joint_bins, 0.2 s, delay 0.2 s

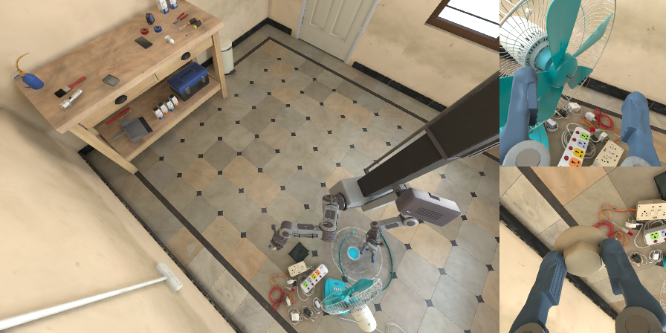R joints 134 25 -94 88 -68 -28 -50, 210 -614 588, 13 -17 -98, -27 94 -20, 30. L joints 49 33 61 97 -64 3 55, 391 21 425, 71 -69 15, -70 -71 9, 72. Torso joints 15. Base. Camera 237 -767 1884, -41 7 -91, 17 98 0

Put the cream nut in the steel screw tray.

137 133 118 132 127 114 142 75 128 128 128 128 128 128 128 254 128 128 128 128
